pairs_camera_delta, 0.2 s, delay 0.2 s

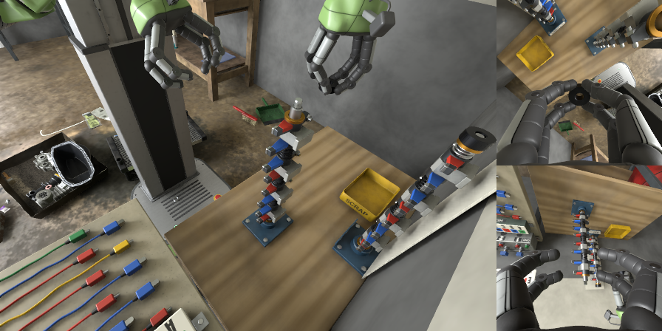R -87 -159 408, 49 81 33, 59 -58 55, 50, tips 18 -33 133, 18 33 132, -18 33 132, -18 -33 132. L 154 -156 427, -5 65 75, -100 4 -9, 6, tips 19 11 145, 18 -11 145, -18 -12 145, -18 12 145. Base. Camera 1285, 5 -66 -75

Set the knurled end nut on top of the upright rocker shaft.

R: position x=-7 y=+1 z=+6 rotation rx=-0.8 ry=+0.0 rz=-1.5 grip=+1 thumb thumb_x=+0 thumb_y=+0 thumb_z=+0 index index_x=+0 index_y=+0 index_z=-1 middle middle_x=+0 middle_y=+1 middle_z=+0 ring ring_x=+0 ring_y=+0 ring_z=+0 | L: position x=-62 y=+13 z=-88 rotation rx=+0.4 ry=-5.9 rz=-6.3 grip=-6 thumb thumb_x=-1 thumb_y=-10 thumb_z=-5 index index_x=+0 index_y=+15 index_z=-7 middle middle_x=+0 middle_y=+15 middle_z=-7 ring ring_x=+0 ring_y=-16 ring_z=-7 | base forward=+0 left=+0 turn_left=+0.0
